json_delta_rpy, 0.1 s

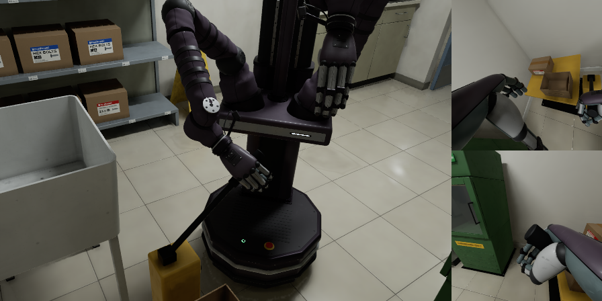R 561 22 376, -31 56 -77, 77 62 14, 0, tips 14 42 135, 24 44 139, 4 45 140, -13 46 136, -27 49 121. L 588 128 660, 0 0 -100, -100 0 0, 114, tips 15 24 137, 21 -109 141, 4 -109 141, -13 -110 136, -28 -111 118. Camera 1404 66 1011, -82 -16 -54, -22 97 4

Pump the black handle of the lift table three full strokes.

{"right": {"position": {"x": -4.5, "y": 5.0, "z": -23.4}, "rotation": {"roll": -2.7, "pitch": -2.8, "yaw": 0.0}, "thumb": {"thumb_x": -0.7, "thumb_y": -8.2, "thumb_z": 4.7}, "index": {"index_x": -0.2, "index_y": 2.3, "index_z": 2.3}, "middle": {"middle_x": 0.0, "middle_y": 1.5, "middle_z": 1.5}, "ring": {"ring_x": 0.0, "ring_y": -4.1, "ring_z": 0.0}, "little": {"little_x": 0.0, "little_y": -4.1, "little_z": 0.0}}}
